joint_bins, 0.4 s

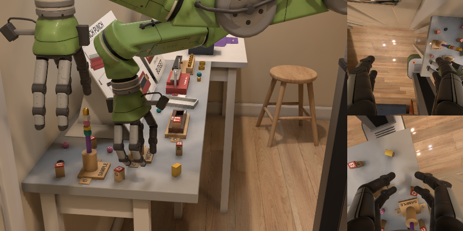R joints -38 11 30 49 47 -117 4, 411 108 63, -17 4 -99, 28 96 -1, 40, tips 18 -28 147, 18 28 147, -18 28 147, -18 -28 147. L joints 12 -9 75 48 118 150 -164, 508 288 255, 0 0 -100, 0 -100 0, 126, tips 18 74 147, 18 -74 147, -18 -74 147, -18 74 147. Torso joints 814. Base. Camera 275 968 542, 7 -91 -40, -100 -7 0

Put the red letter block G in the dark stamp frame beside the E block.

129 155 110 106 113 156 146 82 128 128 128 128 128 128 128 128 128 128 128 128 128 128 128 128 128 128 128 255 128 128 128 128 128 128 128 128 128 128 128 128 128 128 128 128
